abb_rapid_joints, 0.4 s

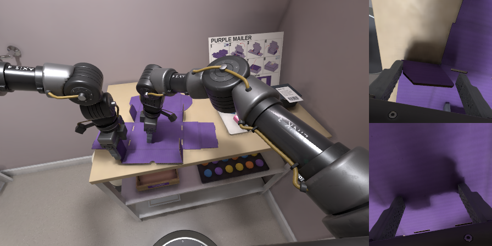R joints 91 -17 -114 51 -59 19 77, 569 118 856, 1 21 -98, -100 5 0, 80. L joints 103 30 -116 113 -68 4 78, 473 218 896, -1 0 -100, 100 -6 -1, 79. Torso joints 716. Base. Head -4 49. Camera 124 -5 1410, 66 -4 -75, -7 -100 0
T_ROB_R: MoveAbsJ [91.1,-16.8,-114.2,51.5,-58.9,19.0,77.0], vmax, fine, tool0;
T_ROB_R: g_MoveTo 79.6;
T_ROB_L: MoveAbsJ [102.9,30.2,-115.5,113.1,-68.2,3.8,77.6], vmax, fine, tool0;
T_ROB_L: g_MoveTo 78.9;
Set_torso [716.5];
Set_base [0.0,0.0,0.0];
Set_head [-3.7,48.6];

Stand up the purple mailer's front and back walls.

T_ROB_R: MoveAbsJ [89.7,-17.5,-115.4,49.5,-58.4,19.6,76.1], vmax, fine, tool0;
T_ROB_R: g_MoveTo 80.3;
T_ROB_L: MoveAbsJ [105.1,28.0,-116.0,106.0,-68.2,8.3,73.1], vmax, fine, tool0;
T_ROB_L: g_MoveTo 82.2;
Set_torso [715.5];
Set_base [0.1,0.0,0.0];
